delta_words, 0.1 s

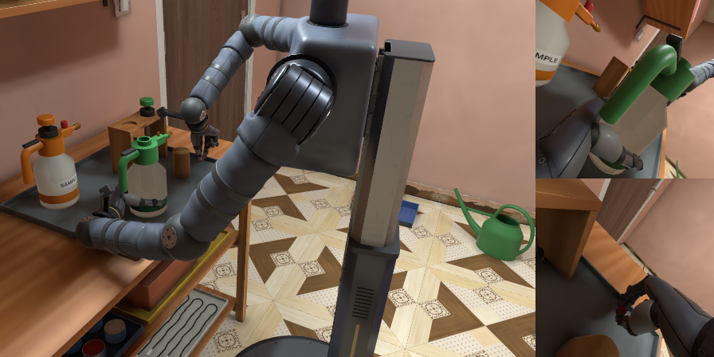R -171 700 1373, 0 100 1, 20 -1 98, 9, tips 15 35 124, 24 58 125, 6 59 125, -10 40 61, -21 40 55. L -271 681 1106, 77 21 61, 59 14 -79, 95, tips 15 3 125, 21 -112 119, 4 -102 127, -12 -103 123, -28 -105 101. Base. Camera 1558, 3 49 87, 100 -6 0

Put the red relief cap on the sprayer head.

R left 1 up 47 near 2 ccw 7 close 9t500513496i499494498m500496498r500500498l500500498 L down 1 tipaway 0 close 15t498467501i501508503m500525498r501506501l500500500 B500500500
